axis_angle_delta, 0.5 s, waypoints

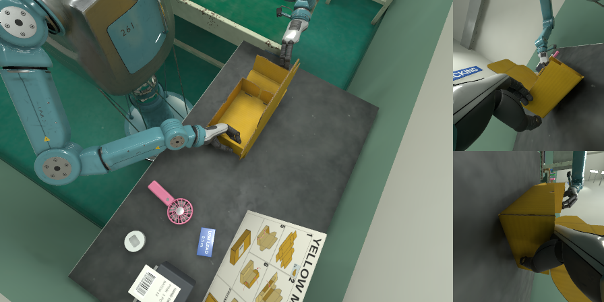R 534 -113 831, 70 -4 -71, 12 99 6, 6, tips 17 42 124, 21 62 124, 4 64 125. L 548 235 908, 31 -46 -83, -4 87 -49, 36, tips 15 -21 124, 21 -72 125, 4 -72 125. Base. Camera 634 -367 1581, -14 30 -94, 86 51 4

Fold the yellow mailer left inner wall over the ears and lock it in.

right position: -0.1 -0.1 -0.8; rotation: -0.41 -0.91 0.09 1.6; gripper: 0.0; thumb: 0.0 1.3 -0.5; index: 0.0 -0.4 -0.1; middle: 0.0 -0.4 -0.1
left position: -0.3 -9.1 0.9; rotation: 0.25 -0.87 0.44 4.3; gripper: 3.6; thumb: 0.0 0.1 0.0; index: 0.0 -0.1 0.0; middle: 0.1 0.0 0.0
base: 0.0 0.0 0.0
